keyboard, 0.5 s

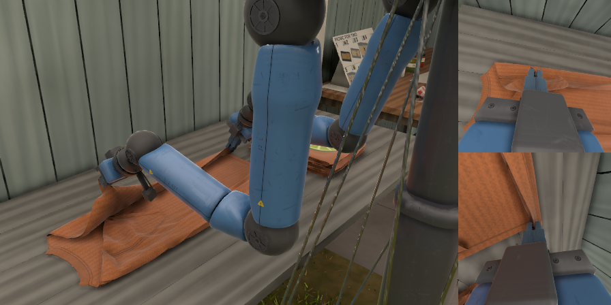R 11 603 1336, -37 86 35, -63 -51 59, 4. L -300 514 933, -56 63 54, 69 0 72, 4. Base. Camera 652, 0 42 91, 100 0 0

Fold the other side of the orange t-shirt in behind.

R> d7 f9 s7 i3 j3 x4 L> d25 f35 s23 i1 j1
